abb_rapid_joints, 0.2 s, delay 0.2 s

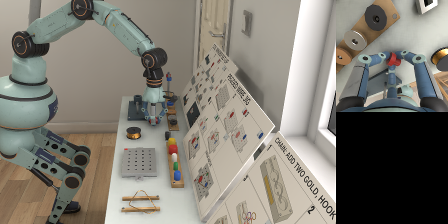R joints 32 45 69 7 57 121, 506 -332 774, 0 0 -100, -92 -40 0, 13, tips 0 -14 146, 13 7 145, -12 7 145. Torso joints 156. Base. Camera 482 -1576 1357, 6 91 -40, 100 -5 2
MoveAbsJ [32.2,45.5,68.6,7.2,56.7,120.7], vmax, fine, tool0;
g_MoveTo 13.2;
Set_thumb [0.0,-14.3,145.7];
Set_index [13.5,7.3,144.9];
Set_middle [-12.4,6.9,144.9];
Set_torso [156.3];
Set_base [0.0,0.0,0.0];

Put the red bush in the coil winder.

MoveAbsJ [32.3,44.6,68.5,7.2,57.8,119.8], vmax, fine, tool0;
g_MoveTo 0.2;
Set_thumb [0.0,-2.8,139.9];
Set_index [0.4,0.0,137.4];
Set_middle [0.7,-0.5,137.5];
Set_base [0.1,0.1,0.0];
